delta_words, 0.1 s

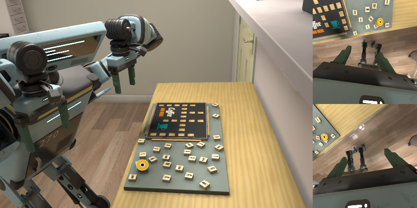R -306 370 618, 0 100 0, -47 0 -88, 110. L -143 384 963, 0 100 0, -52 0 -86, 77. Base. Camera 1505, -3 44 90, 100 7 0

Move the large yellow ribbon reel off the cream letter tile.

R right 0 L right 26 down 43 near 18 cw 7 close 17 B500500500
